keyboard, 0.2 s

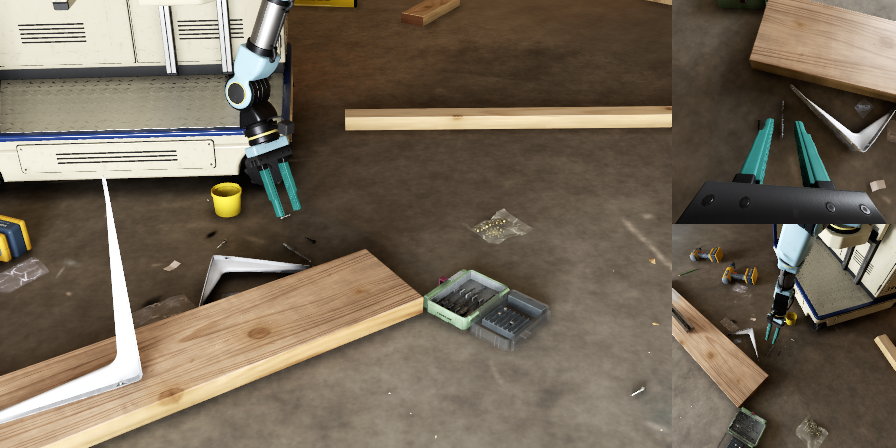R -109 824 1431, 30 88 -37, -77 -1 -64, 30. Camera 924, -1 52 86, 100 1 0

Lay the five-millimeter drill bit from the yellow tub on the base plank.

> a2 f19 w7 i1 q1
